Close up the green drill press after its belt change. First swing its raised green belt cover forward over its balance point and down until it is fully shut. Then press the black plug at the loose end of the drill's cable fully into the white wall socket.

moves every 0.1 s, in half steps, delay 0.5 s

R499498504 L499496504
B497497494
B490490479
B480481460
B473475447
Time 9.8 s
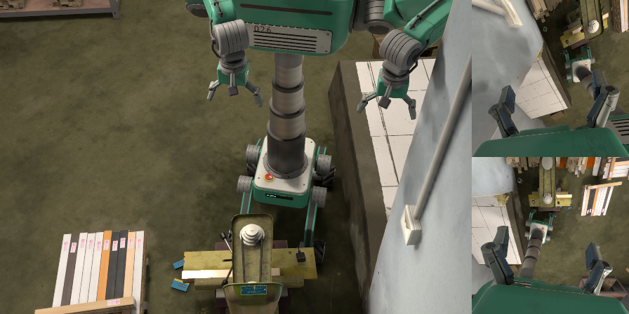C551 R484768509500600500402500521116e460699590 L583773498500600500402500521116e642714559

R480494515 B471473444
B475476450
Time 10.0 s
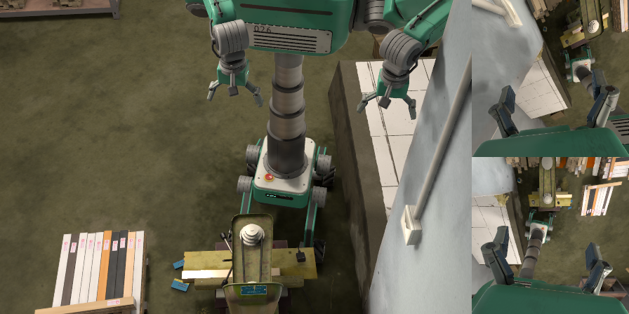C551 R484769510500600500402500522116e460699591 L583773498500600500402500522116e642714559

B483483465
B493494483
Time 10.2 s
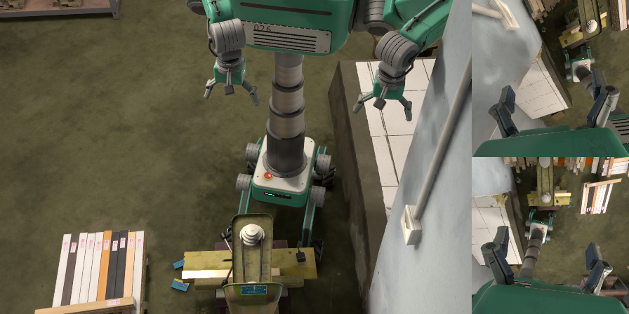C551 R477769515499600501404499527116e455699599 L575774498499600501404499526116e635714557

B499499487
B502499476
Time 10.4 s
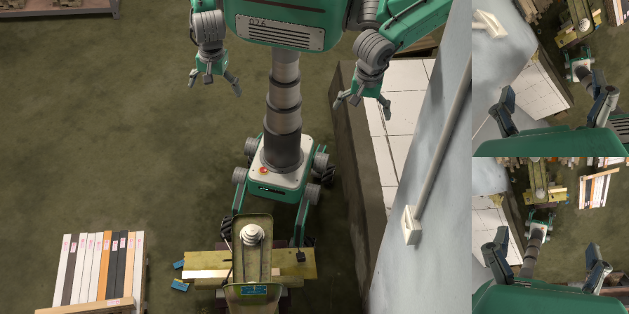C551 R462768528500600500406500534116e448699612 L558773504500600500406500534116e624714556

B503493459
B503489445
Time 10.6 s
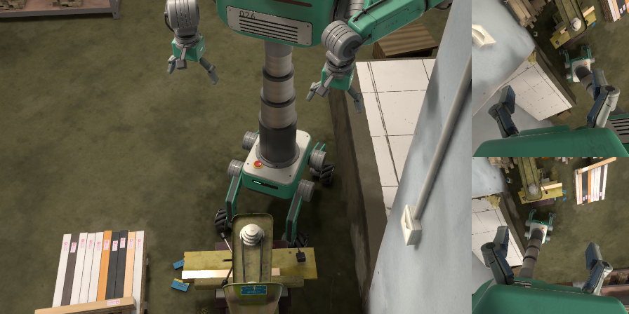C551 R450768539501600500408501540116e444699622 L545772509501600499408501540116e617714556

B503484435
B503483428
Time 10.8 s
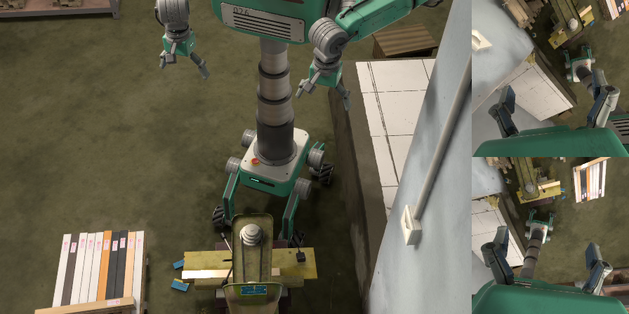C551 R449769540501600500409501541116e444700622 L543772508501600499409501541116e616715554

B504483424
B504485425
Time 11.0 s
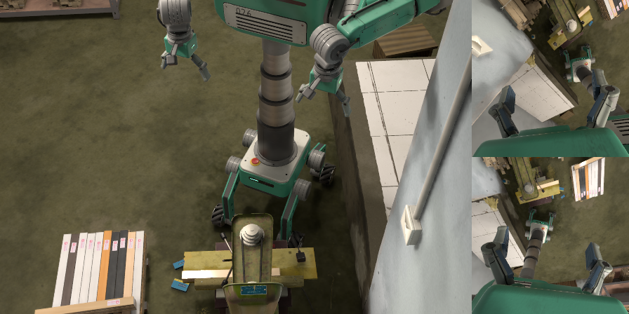C551 R447769541499600501411499546116e443700625 L539774504499600501411499545116e611715549

B503487430
B502490439
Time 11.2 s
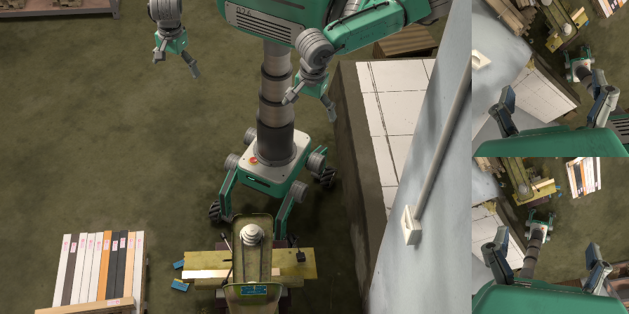C551 R435768548499600501416499554116e438699634 L524774504499600501415499553116e598714542

B502492451
B502494466
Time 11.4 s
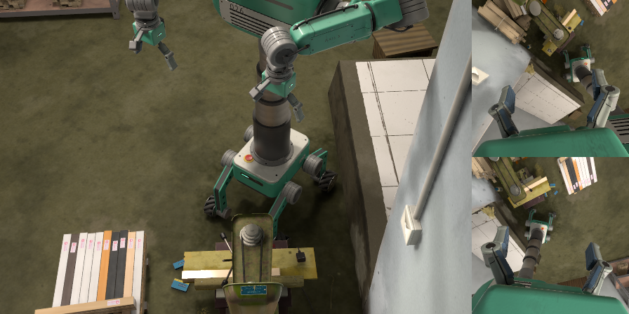C551 R418769560500600500422500562116e432699644 L502773507500600500422500562116e582714535

B501497482
hold
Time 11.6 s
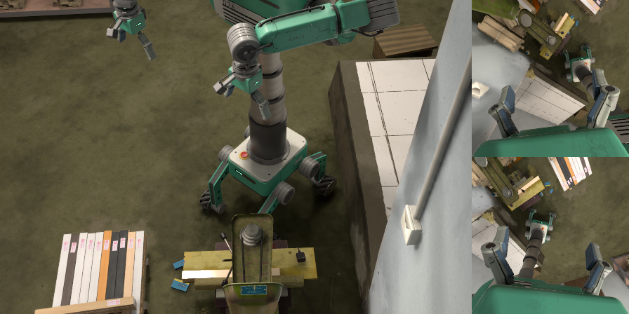C551 R406769572501600500429501570116e430699653 L484773510501600500428501570116e568714530

hold
hold
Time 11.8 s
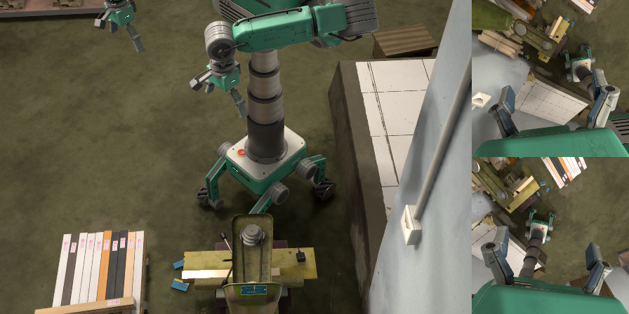C551 R400768580500600500434500575116e429699659 L473773513500600500434500575116e558715526

hold
hold
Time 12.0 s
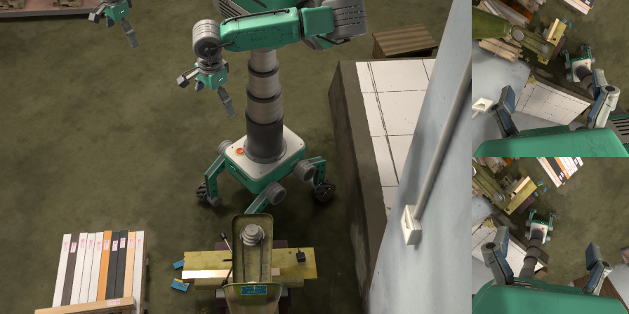C551 R397769584500600500436500577116e429699662 L468773514500600500436500577116e553715525

hold
hold
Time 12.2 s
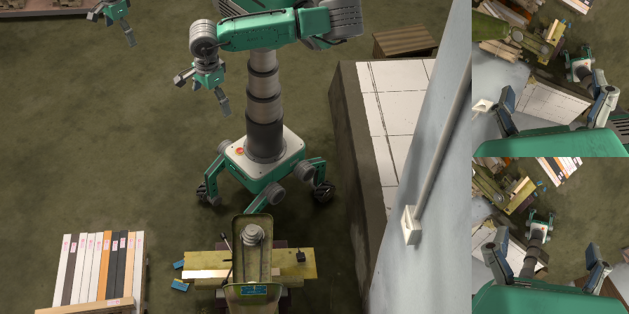C551 R398769584500600500437500577116e429699662 L468773514500600500436500577116e553715525

hold
hold
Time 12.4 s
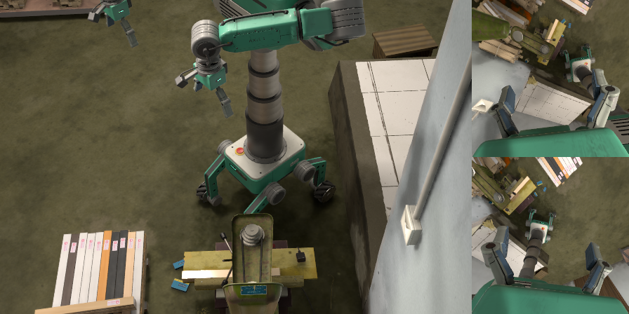C551 R398768583500600500436500577116e429699662 L469773514500600500436500577116e553715525

hold
R501500504 L501498503
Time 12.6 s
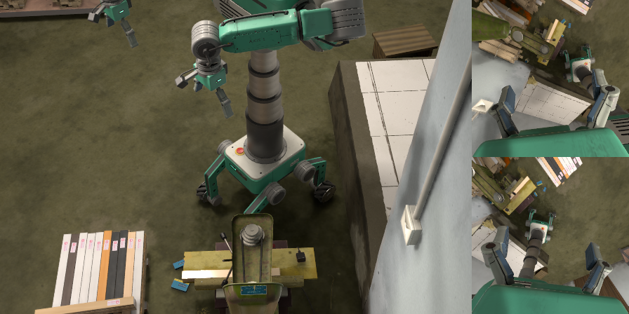C551 R398769583500600501436500577116e429699662 L469773514500600500436500577116e553715525

R501508504e496514492 L501506504e496512499
R501520504e496530492 L501520504e496526499
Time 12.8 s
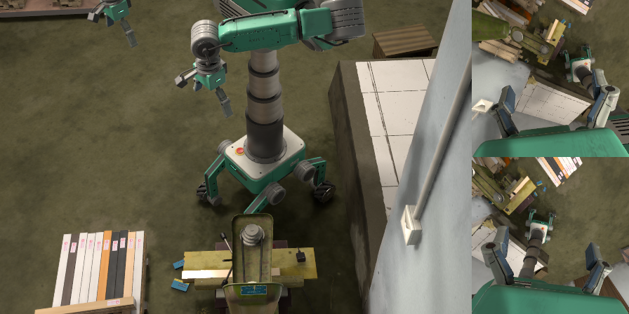C551 R398768584500600500436500577116e429699662 L468773514500600500436500577116e553714525

R501534503e496544492 L501536504e494542498
R501546503e496550492 L499546502e495548496
R501554503e497550491 L499552502e496550494
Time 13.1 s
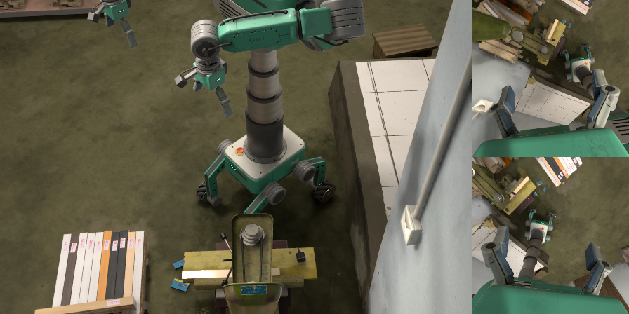C551 R398769584500600500436500577116e429699662 L468773514500600500436500577116e553714525

R501550504e497550491 L501548503e497548497
R499542504e498550493 L501542504e496546499
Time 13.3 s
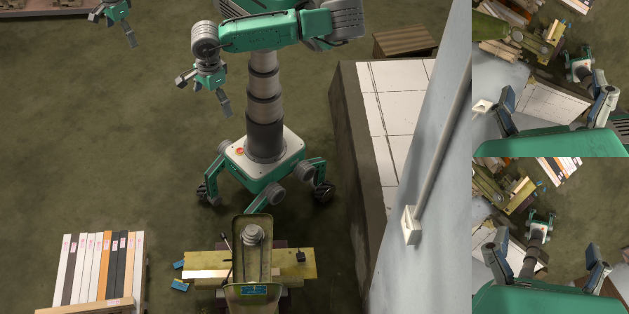C551 R398771584500600500436500577116e429701662 L468775514500600500436500577116e553716525

R501540504e497550495 L501540504e496546499
R501540504e496550494 L501540504e496548499
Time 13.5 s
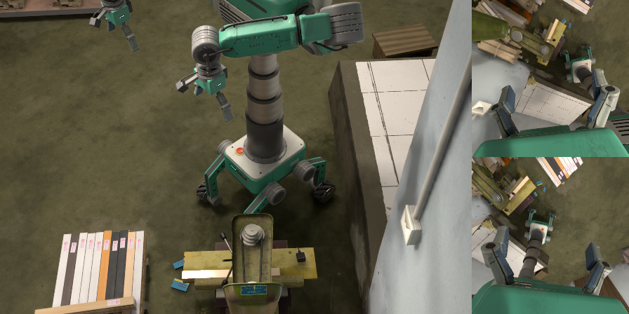C551 R398776584500600500436500577116e428706662 L468780514500600500436500577116e553721525

R501542504e496550492 L501542503e497548497
R499540502e496550492 L501540503e497546497
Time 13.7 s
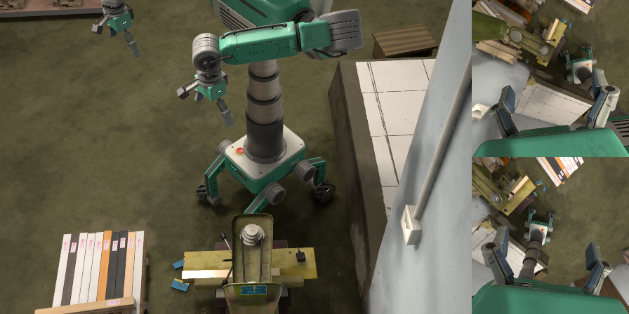C551 R398782584500600501436500577116e428711662 L468786514500600500436500577116e553726525

R501542503e498548493 L501540504e496546499
R501540503e498548493 L501540504e496546499
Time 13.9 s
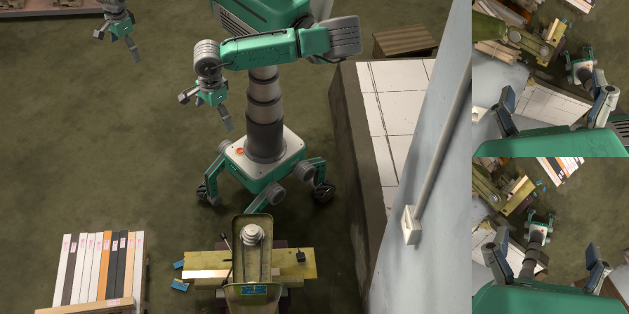C551 R398786584500600500436500577116e429715662 L468791514500600500436500577116e553730525

R501536504e497548495 L501534504e496544499
R501522504e497542495 L499522502e496540501
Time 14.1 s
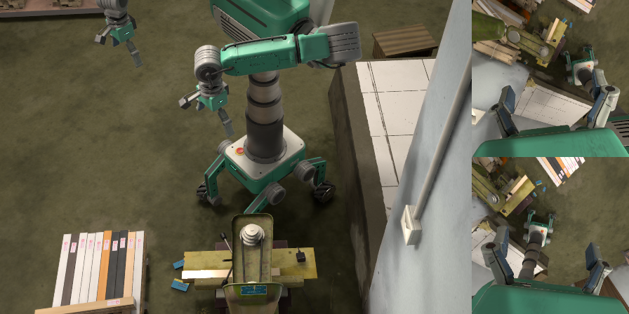C551 R398790584500600500436500577116e428720662 L468795514500600500436500577116e553735525

R501508504
L501498504
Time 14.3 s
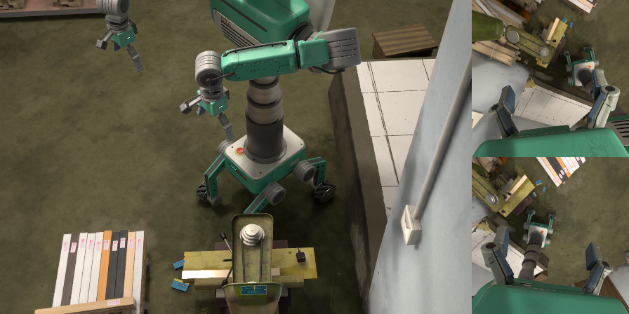C551 R398795584500600500436500577116e428724662 L469800514500600500436500577116e553740525

hold
hold
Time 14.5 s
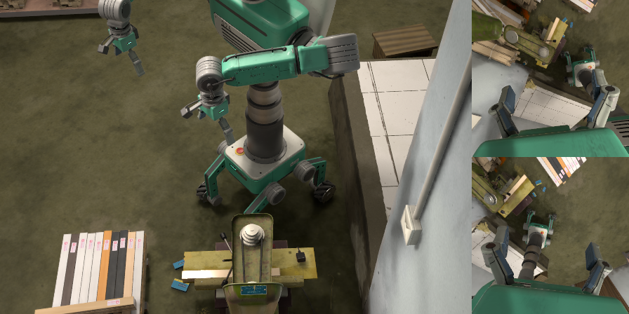C551 R398799584500600500436500577116e428729662 L469804514500600500436500577116e553744525

hold
hold
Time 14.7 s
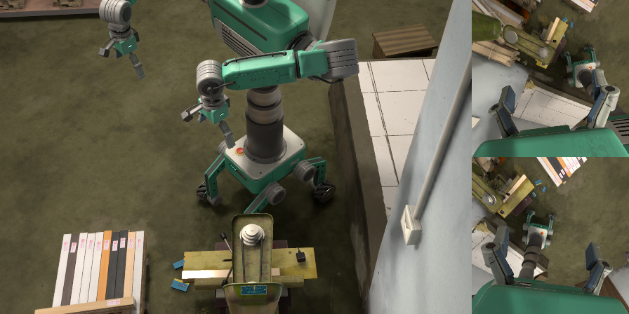C551 R398801584500600500436500577116e429732662 L468805514500600500436500577116e553747525

L500500500
L497504495504504501500
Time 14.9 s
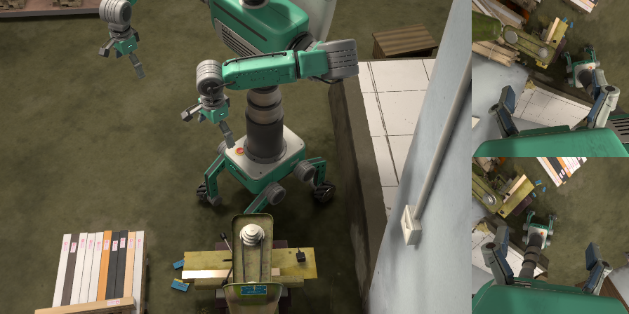C551 R398800584500600500436500577116e429731662 L469805514500600500436500577116e553746525

L494510487508506502500e491506495
L492520480511510506500e489506496
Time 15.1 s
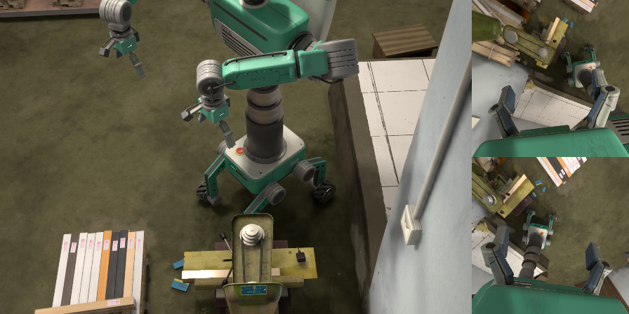C551 R398800584500600500436500577116e429731662 L468805514500600500436500577116e553746525

L488526471512512508500e489506494
L489532463513516511500e487512489
L487536449514516515500e485514487
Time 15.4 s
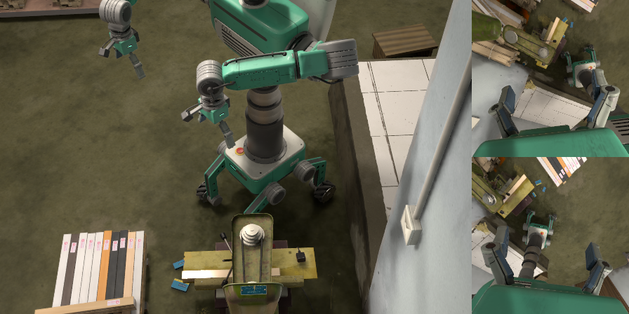C551 R398800584500600500436500577116e429731662 L468806514500600500436500577116e552747524

L487542437513518519500e485516487
L490544423507518523500e483516486
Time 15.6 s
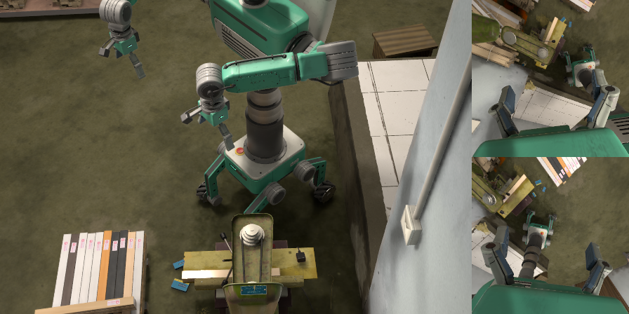C551 R398801584500600500436500577116e429732662 L468807512499600504439496579116e552747524

L495544412502518526500e483518486
L503546400495516528500e483518486
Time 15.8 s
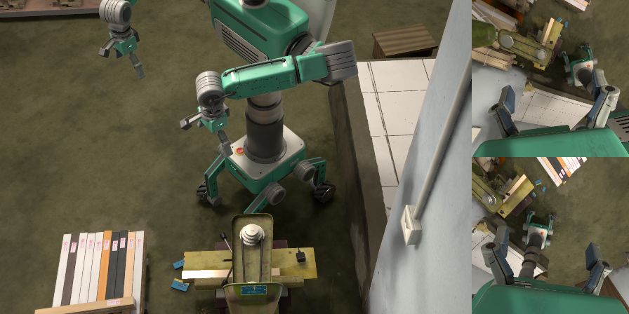C551 R398800584500600500436500577116e429731662 L466810508496600509443491581116e551748523

L510544385487516527500e482520486
L520542374479516527500e482522484
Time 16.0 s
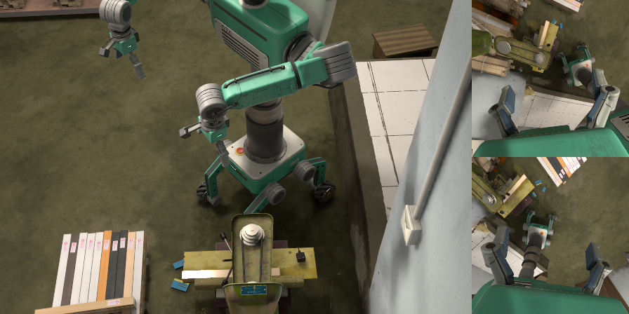C551 R398800584500600500436500577116e429731662 L465815503491599514448483584116e549750522

L531538367471516524500e482522484
L542532364464516520500e484522484
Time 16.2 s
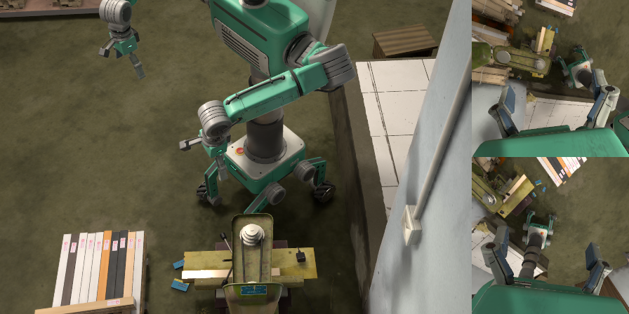C551 R398801584500600500436500577116e429731662 L464820494484597518456477587116e548751521

L554522362458516513500e483522486
L561514364455514508500e483522486
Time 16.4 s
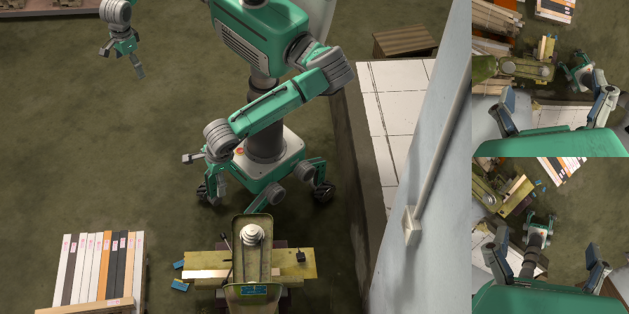C551 R398801584500600500436500577116e429731662 L465825483476595517463475589116e547753520

L565504372453514503500e485520489
L568498381452514499500e485518489
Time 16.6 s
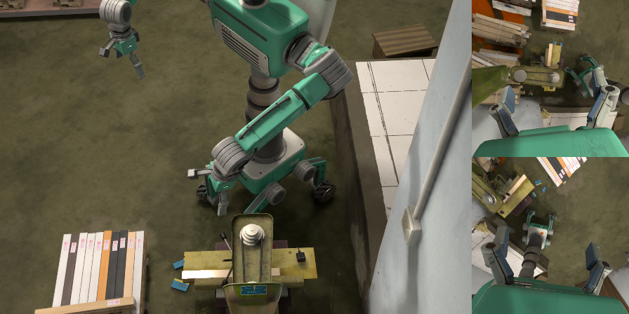C551 R398801584500600500436500577116e429731662 L467829470468594512471478593116e545755518

L569490392454512493500e487518489
L567482406457512490500e489516490
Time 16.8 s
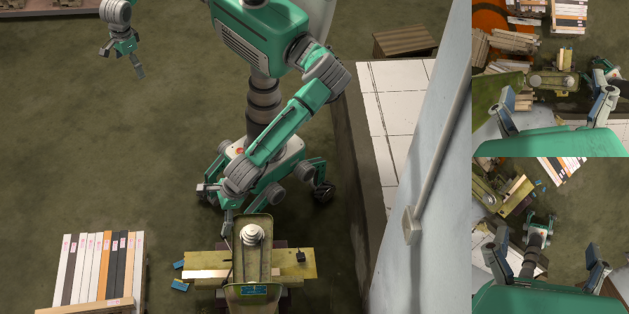C551 R398801584500600500436500577116e429731662 L472833455462593502477489597116e544757517

L559480423461510489500e490516492
L550478438468508489500e490514492
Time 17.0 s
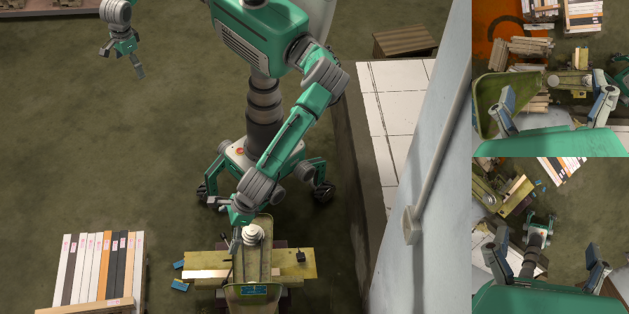C551 R398800584500600500436500577116e429731663 L478835441460591490482503598116e543758516

L538482456476506490500e490514492
L526484471484504492500e492512493
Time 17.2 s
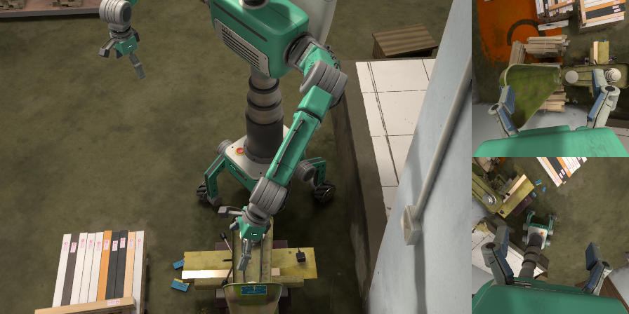C551 R398800584500600500436500577116e429731663 L486835429460589477488519597116e542760515

L515490486489502494500
hold
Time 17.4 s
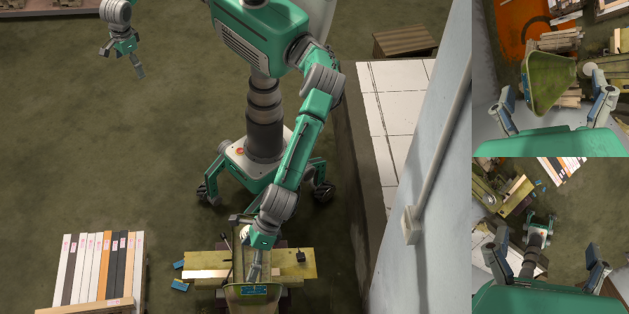C551 R398801584500600500436500577116e429731663 L492833420462586466493533594116e542760515

hold
hold
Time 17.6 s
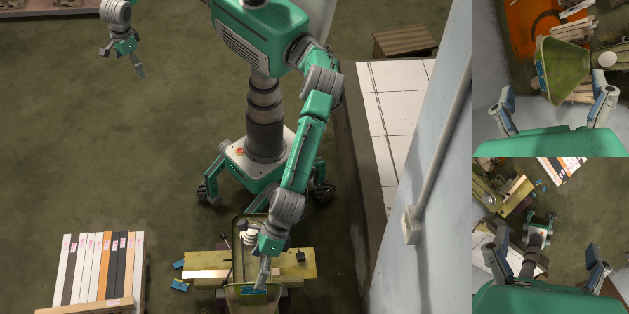C551 R398800584500600500436500577116e429731663 L497831413464584459497543590116e542761514

hold
L501494504
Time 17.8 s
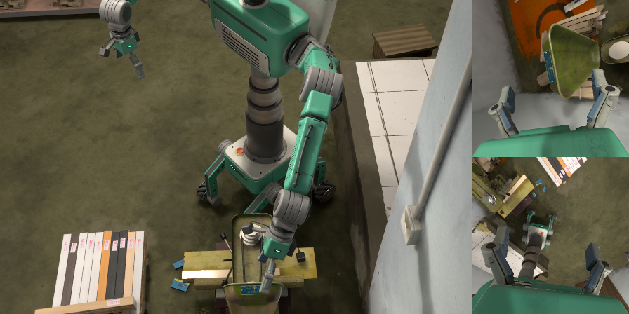C551 R398801584500600500436500577116e429731663 L500831410466583455499547588116e541761514

L499492508
hold
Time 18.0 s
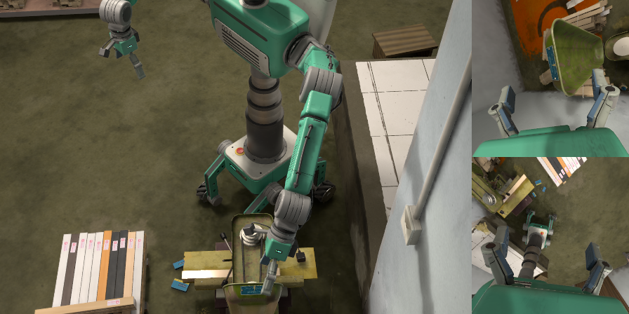C551 R398801584500600500436500577116e428731663 L500830410466582454500548587116e541761514

L500492506
hold
hold
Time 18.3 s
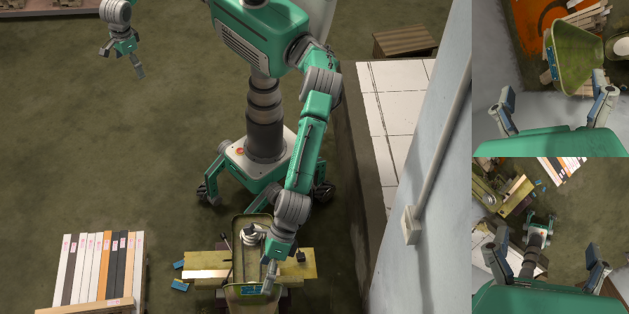C551 R398801584500600500436500577116e428731663 L500830410466582454499549587116e541761514

L501500504500500500470
L499518504
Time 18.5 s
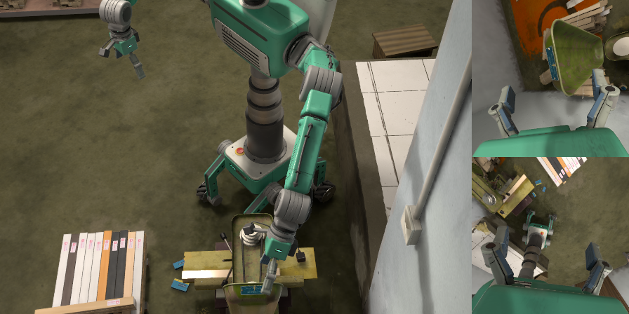C551 R398801584500600500436500577116e428731663 L500830411466582454499549587116e541760515

L497540503502500501500
L496562501
L496572499502500501500
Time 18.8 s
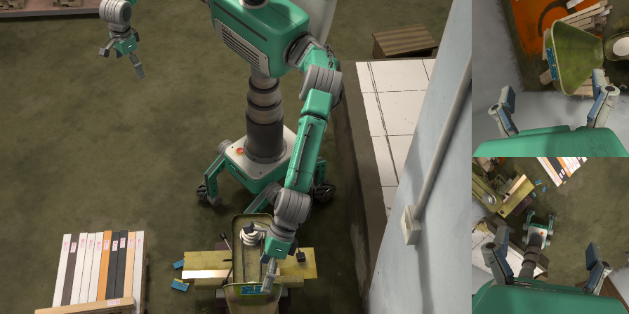C551 R398801584500600500436500577116e428731663 L500830411467582454499549587116e541760515

L496566501
L496552505502500501500
